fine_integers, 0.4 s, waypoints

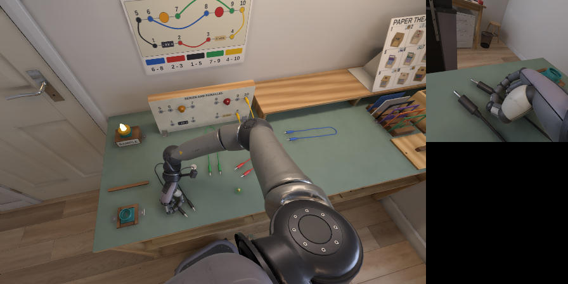R 326 -8 -4, -46 -18 -87, -36 93 0, 0, tips 16 33 89, 16 48 90, 6 38 53, -8 36 47. Base. Head -28 56. Camera 113 -35 687, 49 -26 -83, -47 -88 0
32637,-790,-354,4782,-25832,1238,0,1560,3300,8885,1562,4759,8992,575,3757,5312,-849,3556,4734,0,0,0,-4937,9764

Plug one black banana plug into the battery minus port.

32584,-861,2176,4871,-25745,1356,0,1559,3700,8759,1594,4455,8857,576,3761,5299,-849,3656,4629,0,2,0,-4932,9762
